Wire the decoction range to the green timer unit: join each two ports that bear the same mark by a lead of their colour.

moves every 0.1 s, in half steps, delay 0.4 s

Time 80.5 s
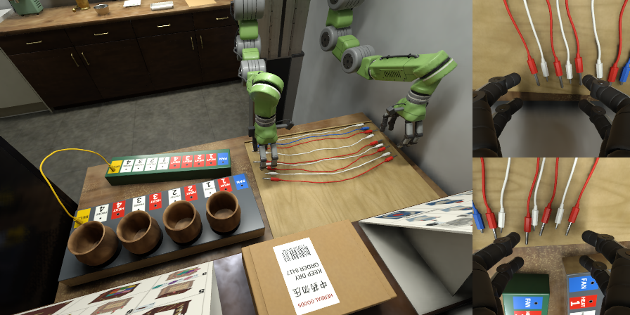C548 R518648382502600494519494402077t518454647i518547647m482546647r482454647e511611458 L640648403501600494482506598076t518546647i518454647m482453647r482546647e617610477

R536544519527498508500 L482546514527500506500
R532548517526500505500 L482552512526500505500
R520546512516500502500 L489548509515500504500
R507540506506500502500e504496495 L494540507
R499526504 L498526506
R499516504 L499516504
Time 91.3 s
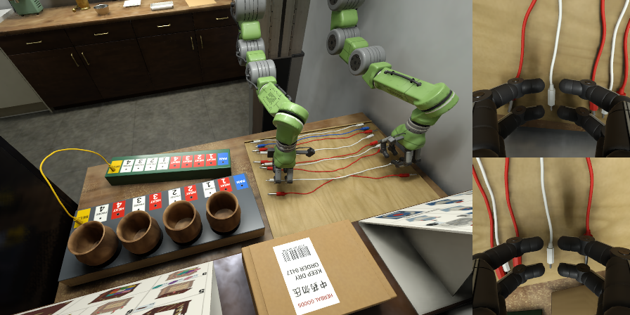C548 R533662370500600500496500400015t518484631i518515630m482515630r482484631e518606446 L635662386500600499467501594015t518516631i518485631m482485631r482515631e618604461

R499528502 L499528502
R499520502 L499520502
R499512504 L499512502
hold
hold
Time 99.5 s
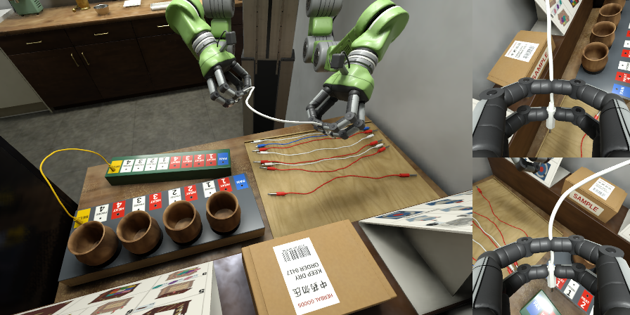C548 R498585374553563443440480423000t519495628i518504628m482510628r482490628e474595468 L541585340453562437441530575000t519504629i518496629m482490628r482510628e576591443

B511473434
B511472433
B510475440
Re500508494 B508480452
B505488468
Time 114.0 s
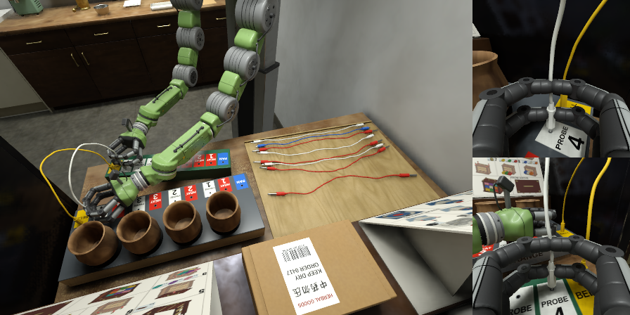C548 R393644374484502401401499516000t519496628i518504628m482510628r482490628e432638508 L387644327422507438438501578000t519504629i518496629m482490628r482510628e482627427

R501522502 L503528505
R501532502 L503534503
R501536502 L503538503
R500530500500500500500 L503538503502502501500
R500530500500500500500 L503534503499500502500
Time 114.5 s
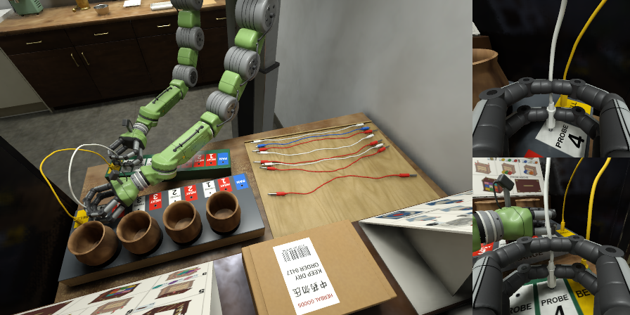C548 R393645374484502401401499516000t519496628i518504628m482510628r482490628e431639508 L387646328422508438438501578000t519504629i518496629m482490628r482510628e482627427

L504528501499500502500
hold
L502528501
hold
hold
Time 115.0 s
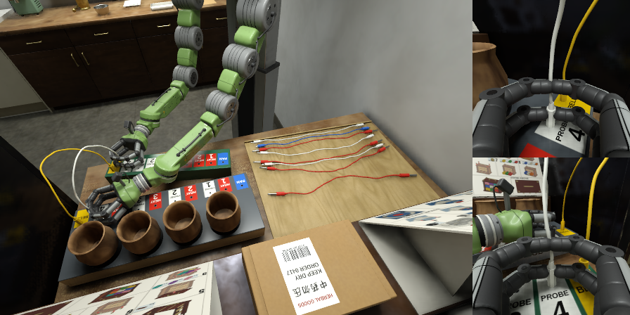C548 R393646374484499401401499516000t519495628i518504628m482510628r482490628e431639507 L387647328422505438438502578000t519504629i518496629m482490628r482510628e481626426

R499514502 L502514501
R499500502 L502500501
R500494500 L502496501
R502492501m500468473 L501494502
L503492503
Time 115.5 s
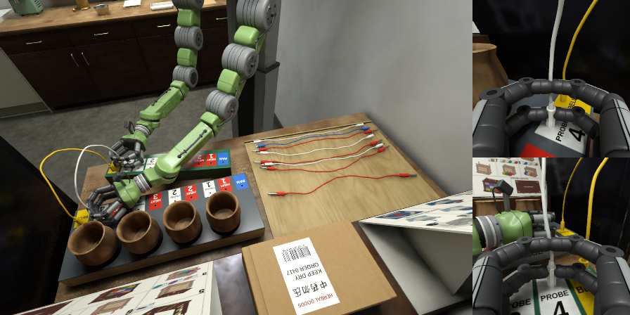C548 R393646374484500401401499516000t519495628i518504628m482510628r482490628e431639507 L387647328421505438438501579000t519504629i518496629m482490628r482510628e481627426

hold
hold
R501494502 L503494503t500479482i500532470m500532473r500468473
R501496502 Lt500487493i500523487m500523489r500476489
R501500502 L503496503t500515513i500491511m500494512r500505511
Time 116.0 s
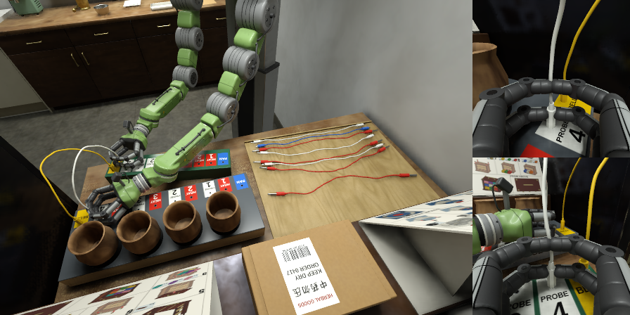C548 R393646374484501401401499516000t519495628i518504628m482510628r482490628e432639508 L387647327421506438438501579000t519504629i518496629m482490628r482510628e482628427

R501504502 L505498505t500535517i500464517m500471516r500528516
R501506502 L511496511t499542513i500458513m500461515r500537514
Ri500468470 L524500519t499529505i500464506r500531507
R501506502 L546498530t499511501i500484501m500486502r500514502
L563496534502500499500t500501500i500496500r500503500
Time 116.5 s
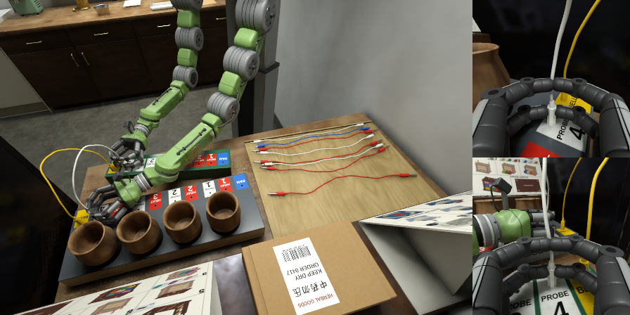C548 R393646374484501401401499516000t519495628i518504628m482510628r482490628e431640508 L388646328422506438438501579017t519519641i518486640m482483639r482518639e483628428

L578496534503500497500
L586496535503500497500r500499500e556534551
L587490531505500495500e552530550
L586482528506500493500
L585474524506500493500
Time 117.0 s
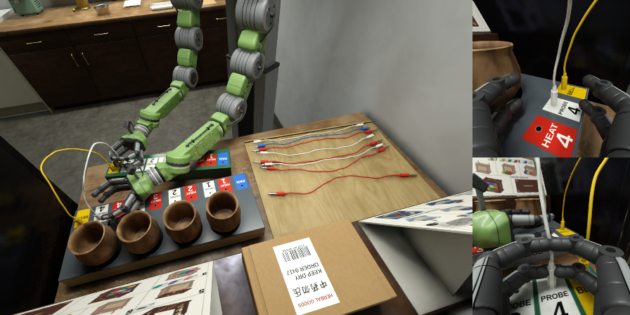C548 R393646374484501401401499516000t519495628i518504628m482510628r482490628e431640508 L401646335422508438438501579077t518546647i518453646m482453647r482547647e493636438

L583470523506500493500
L568470517506500493500
L549478512504500495500
L523488507
L508496502
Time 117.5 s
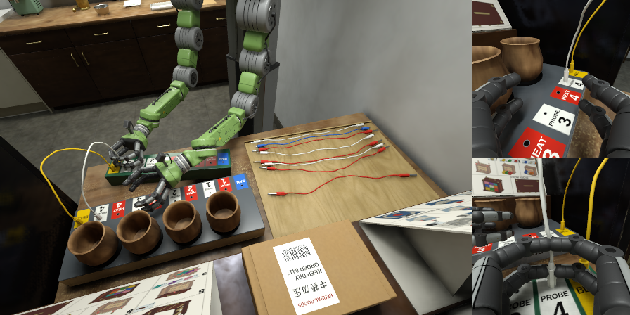C548 R393646374484501401401499516000t519495628i518504628m482510628r482490628e431640508 L423641342423516439438500578076t518546646i518454646m482453647r482546647e505641450

hold
hold
hold
hold
hold
L498500499
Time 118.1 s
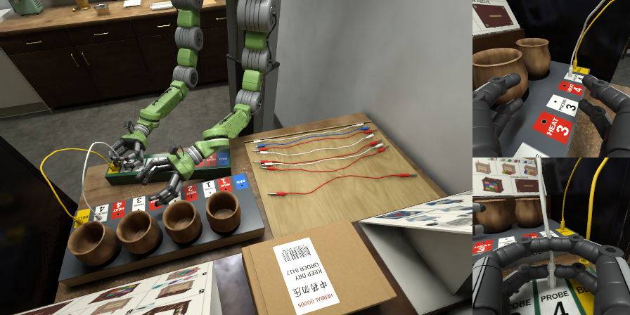C548 R393646374484501401401499516000t519495628i518504628m482510628r482490628e431640508 L430639343423519439438500578076t518546646i518454646m482453647r482546647e507641452

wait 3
Rt500519487i500471477m500470479r500530479 L499488502501504496500
R501504502t500500506i500491501m500489502r500511502 L499476502500508492500
R501502504t500473517i500527517m500521517r500479517 L499458502497510489500
R502498507t500461515i500541515m500533516r500468515 L498446501496514484500
R504492516t499459509i500545510m500539511r500460511 L496438499497516482500
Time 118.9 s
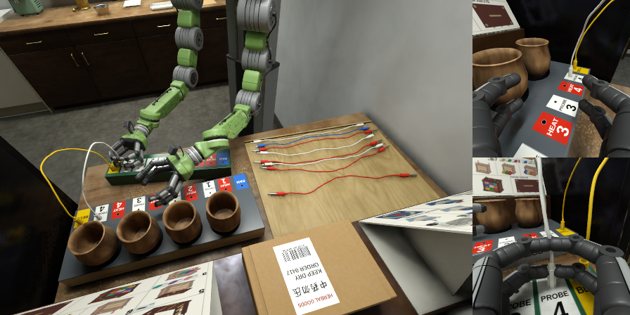C548 R393646374484501401401499516000t519495629i518504629m482510628r482490628e431640508 L430638343423520440439500579076t518546646i518454646m482453647r482546647e507640451

R509482534t500467503i500524503m500525504r500478504 L498434499497516482500
R508478558502500501500t500493500i500507500m500524502r500492501 L499430504497518481500
R509468577507498498500t500504500m500520500r500501500 L498424508498520479500
R512458582513498497500t500505501m500505500 L492420512496520478500
R514446577517496499500t500502500m500496500 L487424515495520480500
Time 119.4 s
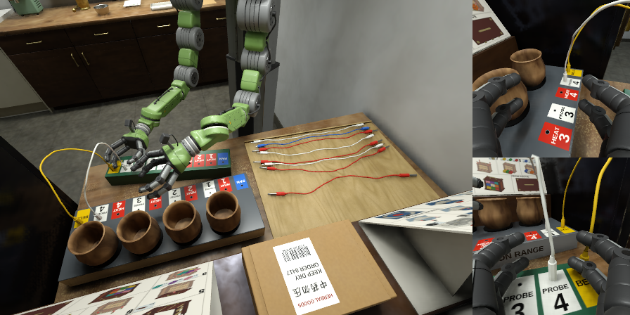C548 R395646378484502401401499516080t518451647i518547647m482536646r482453647e433641512 L429625343419528449449510586076t518546646i518454646m482454647r482546647e505636443

R511428549522492504500m500493500e508482525 L474434526497518481500
R509412521525488507500 L458444538497516482500e466466466
R503400503528486510500m500497500e489484480 L447450547496516484500e462470479
R500396500530484511500 L444454551498514485500
R497394503530482511500 L446456553498514485500
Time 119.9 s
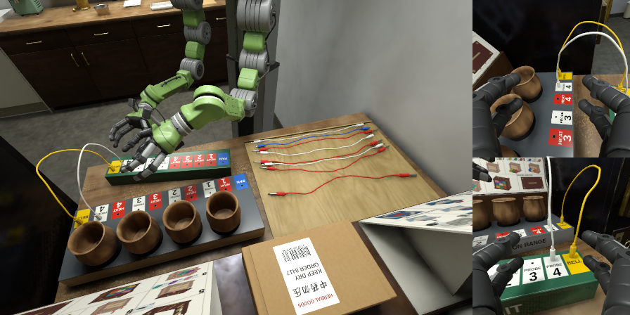C548 R397635396487514402401497512076t518454646i518546646m482549647r482453647e438638526 L426607347418542462468521592076t518546646i518454646m482453647r482546647e499624430

R495398511528482510500 L449456554497514487500
R482412526526484510500 L455460550497512489500
R464428540523486508500 L461468543499510489500
R448442552521488508500 L465474536498508491500
R437452561519490507500 L468478533498506493500
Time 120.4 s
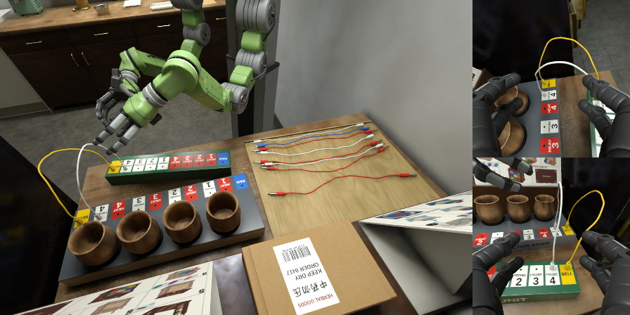C548 R398609397498537407401487497076t518454646i518546646m482546647r482454647e430627513 L412595359420552471483527595076t518546646i518454646m482453647r482546647e490616426

R432454566517490507500 L470480531500506494500
R432454566515490504500 L473482530500506494500
R434456565515490504500 L473482528499506496500
R439458562515492506500 L475482528497506495500
R450466550513494506500 L481486522499504496500
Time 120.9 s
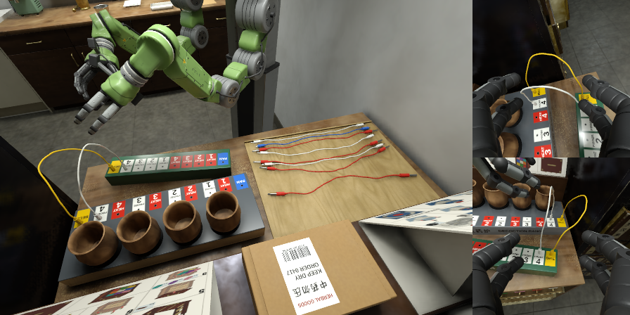C548 R384594410504553415403482483076t518454646i518546646m482546647r482454647e417613507 L402589369422558476492529595076t518546646i518454646m482453647r482546647e482609426

R467476534509496505500 L487488515
R484488518 L495494509501502498500
R498494506502500501500
R504498501 L502498501
hold
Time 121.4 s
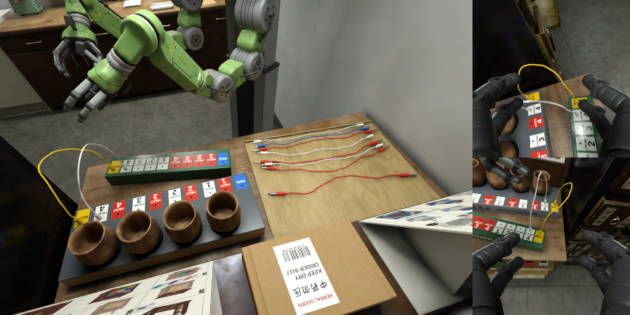C548 R370585424508562422405480475076t518454646i518546646m482546647r482454647e407600508 L396585374424561478497530595076t518546646i518454646m482453647r482546647e478605427

hold
hold
L503498503
L505496504
hold
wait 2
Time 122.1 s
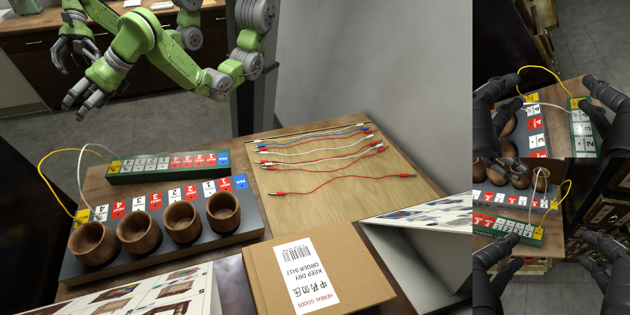C548 R369585424508563423405480475076t518454646i518546646m482546647r482454647e406600508 L396585375424562479498530595076t518546646i518454646m482453647r482546647e477604427

R502500501 B500500501
B497503509
B492508525
B487514543
L515496498499500502500 B483519557
B480521565
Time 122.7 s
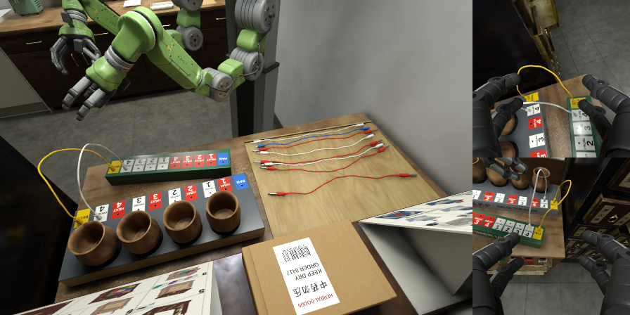C548 R369585424508563423405480474076t518454646i518546646m482546647r482454647e407600507 L397585375424562479497530595076t518546646i518454646m482453647r482546647e478604427

B479522567
B481520563
B484516552
L490500506 B489511537
B494506519
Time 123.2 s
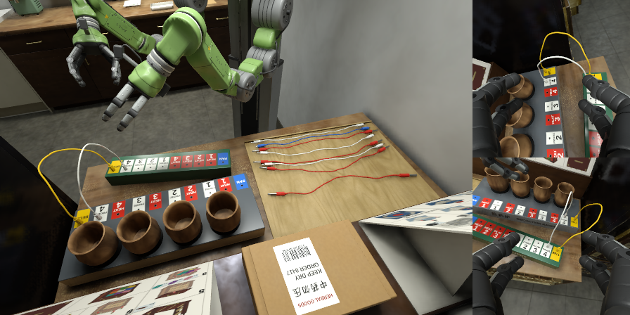C548 R401585403522563426412480457076t518454646i518546646m482546647r482454647e424600491 L437585359429561465480530593076t518546646i518454646m482453647r482546647e510604426

B498504512
B497508520
B494515538
B490521553
B488525563
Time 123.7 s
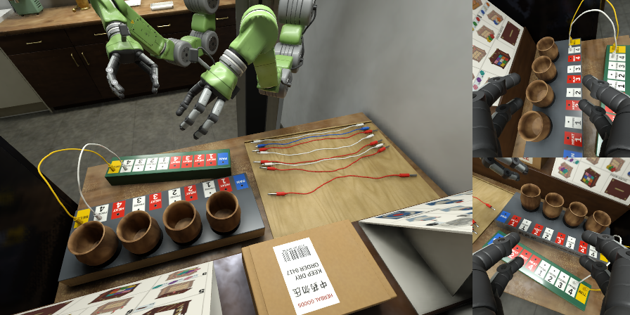C548 R428585392532563429419480446076t518454646i518546646m482546647r482454647e435600483 L469585354435561455467530590076t518546646i518454646m482453647r482546647e529604429

B487528567
B487527565
B489522556
R489500503 B492516542
L485498502 B496509525
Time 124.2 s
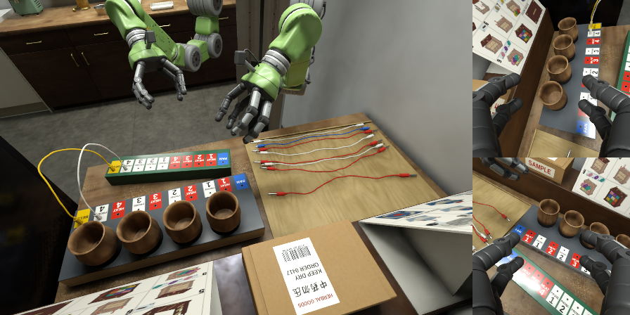C548 R461585379543563436429480432076t518454646i518546646m482546647r482454647e456600469 L508585348443561445452530583076t518546646i518454646m482453647r482546647e558604434

B498504513
B499506516
B499514531
B498522549
B497528561
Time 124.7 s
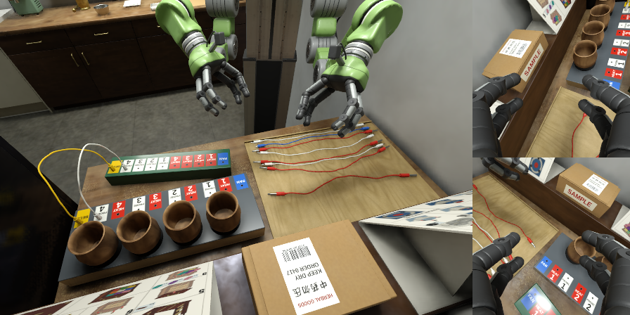C548 R494585373553563443440480422076t518454646i518546646m482546647r482454647e472600462 L546585350452561437440530574076t518546646i518454646m482453647r482546647e578604441

B496531567
B496530566
B497526558
B498519545
B499512528
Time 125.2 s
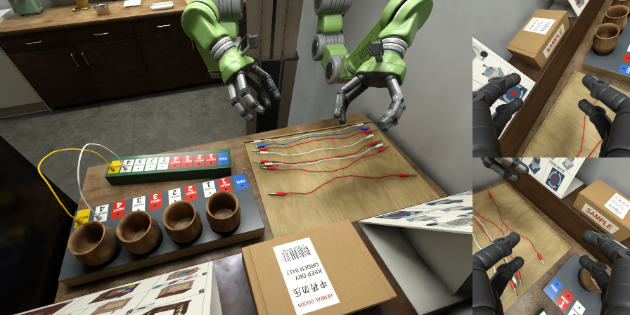C548 R526585368561563452453480414076t518454646i518546646m482546647r482454647e496600452 L581585354463562430429530564076t518546646i518454646m482453647r482546647e603604450

B499504512
hold
hold
hold
hold
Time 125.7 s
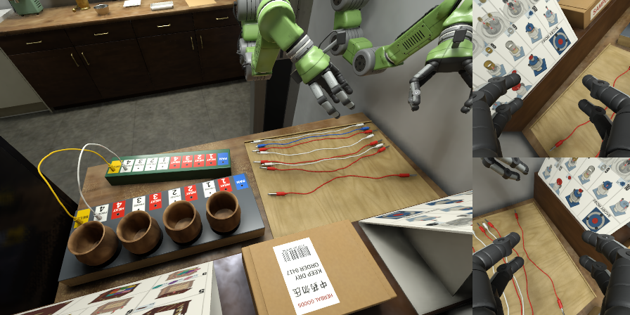C548 R564585370568563463468480407076t518454646i518546646m482546647r482454647e515600448 L620585365475561425420530552076t518546646i518454646m482453647r482546647e622604461

hold
hold
hold
hold
R494512500501498504500t500501500i500499500 L499512502503504497500t500499500i500502500r500499500
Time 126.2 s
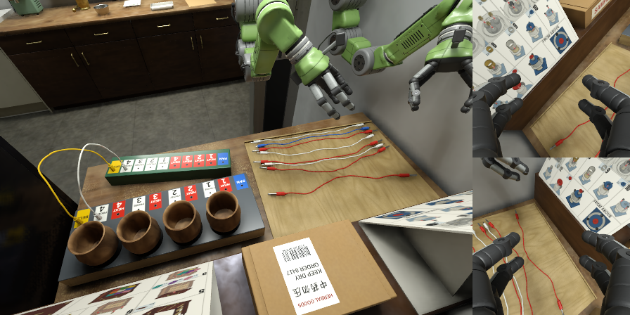C548 R563585370568563463468480407076t518454646i518546646m482546647r482454647e514600448 L619585364475561425420530552076t518546646i518454646m482453647r482546647e621604461

R490530497501496511500t500506495i500493494m500494494r500506495 L503530503508508492500t500494495i500507494m500506495r500493494
R483554493503492518500t500510490i500488487m500488487r500511488 L507554504514512487500t500490490i500512486m500511488r500488487
R478574490506490524500t500512486i500487486m500487485r500513485 L511572505519516485500t500488486i500512486m500513485r500488485
R472586488508488529500t500511489i500489490m500489490r500511489 L515586506522520479500t500489490i500511491m500511489r500490490
R468590489508486531500t500508494i500490495m500490495r500510494 L517590507525520478500t500493494i500511496m500510494r500490495
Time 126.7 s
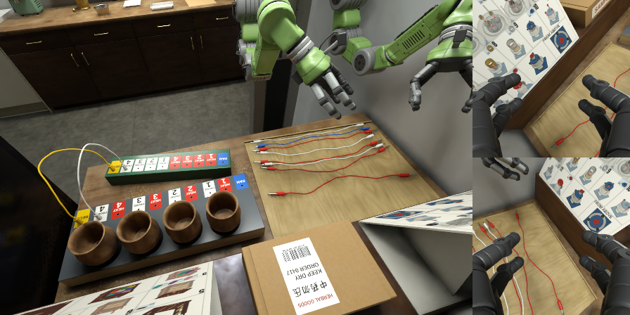C548 R562587370567565464469480407075t518454646i518546646m482546647r482454647e515600448 L619587364475563427421530553074t518545646i518455646m482454647r482545646e622604461

R462588487508486531500t500504498i500491498m500490498r500510498 L521588508525522478500t500496498i500510499m500510498r500490499
R458584486508486531500t500503500i500489500m500489500r500511500 L524584511525522478500t500497499i500511500m500511500r500488500
R456580486506486531500t500504500i500495500m500495500r500505500 L530580513525522478500t500495500i500505500m500505500r500495500
R456578486505486533500t500506500i500495500m500495500r500505500e505514474 L532578513525520478500t500494500i500505500m500505500r500495500e503494488
R455574483505488533500t500506500r500503500 L535574514525520478500t500495500m500504500
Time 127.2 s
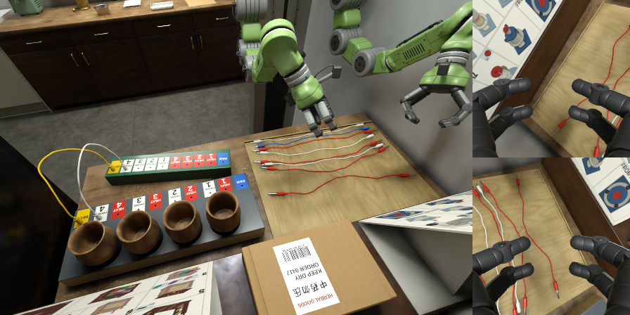C548 R555608366553581474484479403038t518472631i518526631m482527631r482473631e515601446 L623608366476579444436530571038t518529631i518474631m482473631r482527631e622606460

R451570482507488533500 L538570513525522478500t500496500m500503500
R449566482507486533500t500504500 L540566513525522478500t500496500
R450564480506486531500t500500499i500499500m500499500r500501500 L542564512525520478500t500500499i500501499m500501499r500499499
R450558480506488531500t500503498i500493497m500493497r500507497 L544558512523520477500t500497498i500505497m500506497r500494497
R451552482504490528500t500502500i500499500m500499500r500501500 L542550512521518479500t500498500i500499500m500501500r500500499
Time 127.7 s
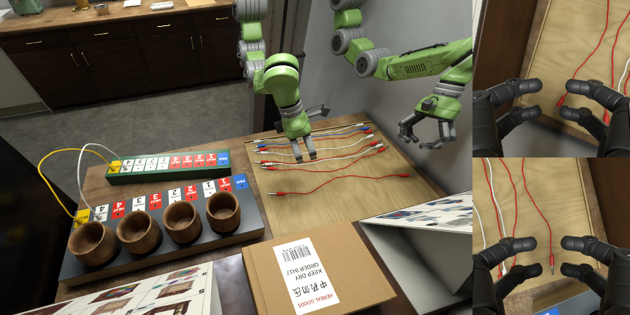C548 R543630362531594485502484401023t518479631i518518630m482518631r482482631e516604440 L632630369484593468458523588022t518522631i518483631m482482631r482517631e623604456

R462538487502492521500t500504499i500496498m500496498r500504498 L533536509517514484500t500497499i500502499m500503499r500497499
R476522491502494515500t500501501i500503501m500503501r500497501 L521522508511510489500t500499501i500497501m500497501r500503501
R487508496i500503501m500503501 L510510507i500498501
L503502505
Lm500499501r500501501
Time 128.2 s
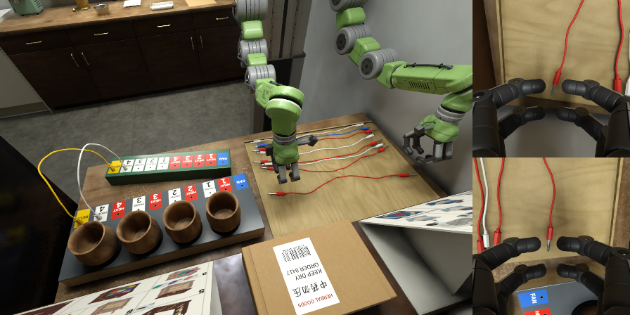C548 R529646356506600494517493402015t518482630i518514629m482514629r482486630e517606434 L643646372498600490478509597016t518518630i518485630m482486630r482514629e624602450

hold
hold
hold
R513514504502504501500 L489514501502506501500
R526534505504510501500 L479534502504512501500
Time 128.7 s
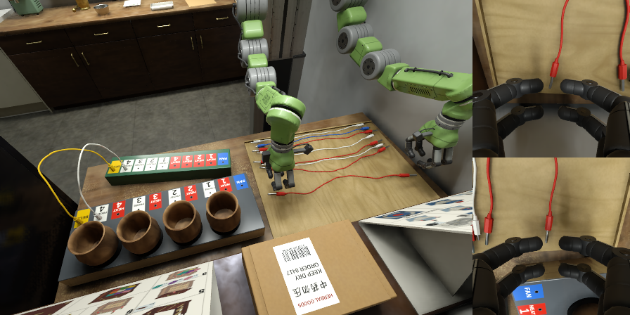C548 R527648355502600494519494402017t518483631i518517630m482516630r482484630e517606433 L645648373501600494481506598018t518517631i518483631m482483630r482517630e625602450

R542554506506518502500 L466556501506520502500
R550566506506522502500 L462568502508524500500
R542566506506518502500 L466568501506522500500
R526560505504510501500 L479558502502514501500
R512544503 L489544503
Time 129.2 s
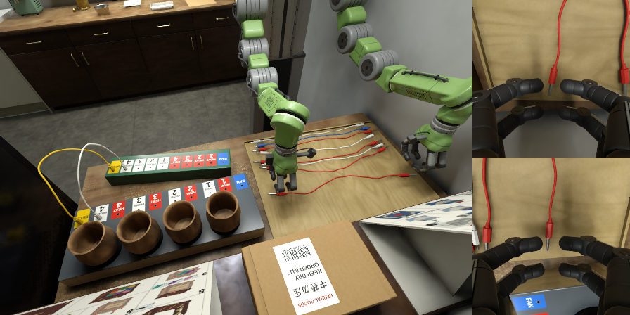C548 R532655356501600497512497401017t518483631i518517630m482516630r482483630e520607433 L641654373500600497489503599018t518517631i518483631m482483631r482517631e623604449

R503532505 L496532505500502500500
R499520504 L499520504
R499512504 L499512504
R499504502
L499502504
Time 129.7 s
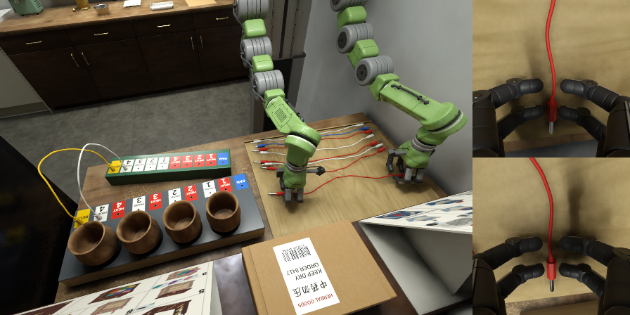C548 R538669356499600500503500400017t518483631i518517630m482517630r482483630e523609432 L636669372500600500500500600018t518517631i518483631m482483631r482517631e620608449

hold
R499502502500502500500
hold
Ri500500501 Lt500499500
Rt500504500i500498500m500498500r500502500 Lt500497500i500503500m500503500r500497500
Rt500506500i500495500m500495500r500505500 Lt500495500i500505500m500505500r500495500
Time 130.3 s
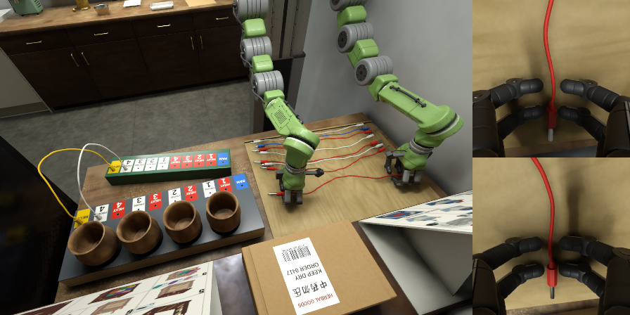C548 R538670356499600500503500400017t518483630i518517630m482517630r482483630e523610432 L636670373500600500500500600018t518517631i518483631m482483631r482517630e621608449

hold
Ri500495500m500495500r500505500 Lt500496500i500505500m500505500r500495500
Rt500503500i500495500m500501500r500499500 Lt500497500i500505500m500501500r500501500
Ri500495500m500501500 Lt500497500i500505500r500501500
Rt500503500i500495500r500499500 Lt500497500i500505500m500500499
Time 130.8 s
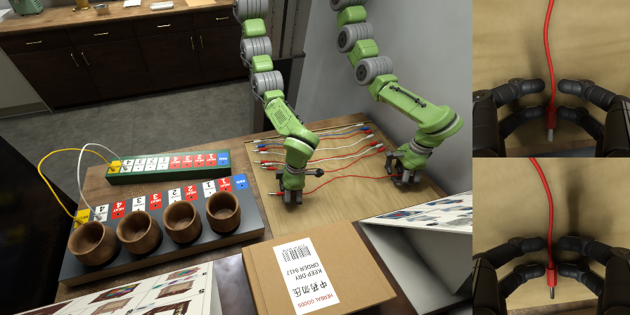C548 R538670356500600500502500400009t518488630i518513630m482513630r482486630e523610432 L636670373500600500500500600010t518513630i518487631m482486631r482514631e620608449

Rt500503500i500495500e501496496 Lt500496500i500505500e501506496
Rt500504500i500495500 Li500505500
Ri500495500 Lt500496500i500506500
Rt500504500i500494500 Lt500495499
Rt500500499 Lt500496497i500508495m500507497r500493497
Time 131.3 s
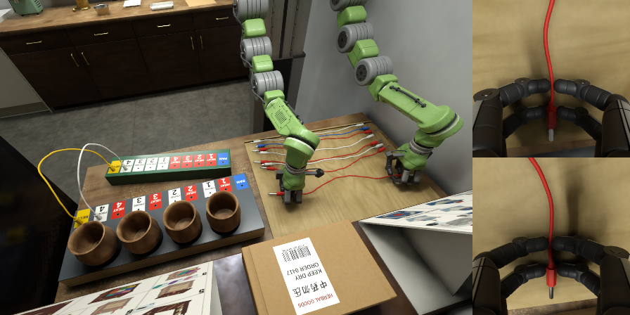C548 R538670356500600500502500400001t518491631i518508631m482514631r482486630e523610432 L636670372500600500500500600001t518509631i518492631m482486630r482514631e620609449

Rt500509493i500484489m500485492r500515492 Lt500485488i500523482m500522486r500478486
Rt500519484i500472475m500472479r500528479 Lt500478480i500533468m500532474r500468473
Rt500525477i500466463m500466469r500534469 Lt500476477i500534464m500533469r500467469
R500496506t500524479i500467466r500533471 L499494504t500477480i500533467m500533471r500467471
R500486506t500522481i500468468m500468472r500532473 L499486504t500478481i500532468r500468473
